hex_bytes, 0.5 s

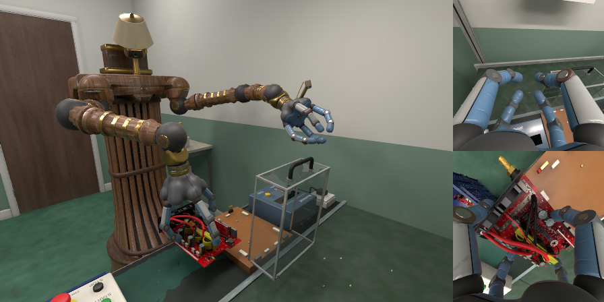R -110 398 604, 13 99 4, 71 -6 -70, 186, tips 0 -98 178, 72 1 179, -1 107 177, -52 3 177. L 308 144 738, 40 44 -80, -39 -71 -59, 42, tips 0 30 179, 31 0 178, 0 -31 179, -30 0 178. Camera 500, 0 26 97, 100 2 0

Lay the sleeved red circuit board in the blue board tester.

D8E94D8E97EF7F78781FB8008008007F18057FB81F8108017E97E38098008038077FF7FF800C9A800800800800800800800800800800800800
